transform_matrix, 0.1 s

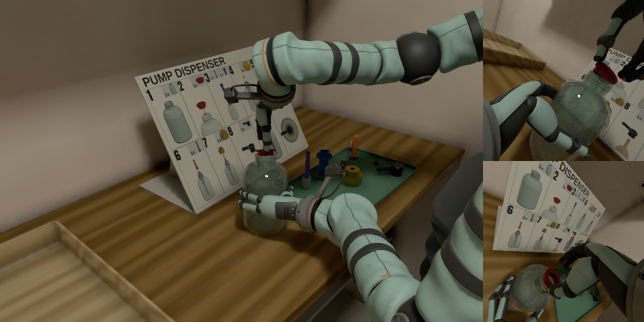R 486 44 185, 0 0 -100, 67 -75 0, 44, tips 13 11 104, 20 68 105, 6 68 105. L 479 60 79, 79 -57 -24, -58 -81 1, 81, tips 13 18 99, 19 -82 106, 4 -81 107. Base. Camera 44 629 513, 58 -68 -45, -76 -64 -2
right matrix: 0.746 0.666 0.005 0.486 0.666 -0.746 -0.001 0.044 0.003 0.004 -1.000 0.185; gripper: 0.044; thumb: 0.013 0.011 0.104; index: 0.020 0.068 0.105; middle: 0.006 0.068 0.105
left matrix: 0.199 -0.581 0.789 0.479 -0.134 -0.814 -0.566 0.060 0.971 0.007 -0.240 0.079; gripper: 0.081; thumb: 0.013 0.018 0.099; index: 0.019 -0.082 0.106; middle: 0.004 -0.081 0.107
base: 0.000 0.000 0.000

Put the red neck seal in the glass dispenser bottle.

right matrix: 0.746 0.666 0.004 0.486 0.666 -0.746 -0.001 0.044 0.002 0.003 -1.000 0.183; thumb: 0.013 0.011 0.105; middle: 0.006 0.069 0.105
left matrix: 0.199 -0.581 0.789 0.479 -0.137 -0.814 -0.565 0.060 0.970 0.004 -0.241 0.078; gripper: 0.071; thumb: 0.012 0.010 0.102; index: 0.018 -0.070 0.108; middle: 0.004 -0.073 0.106
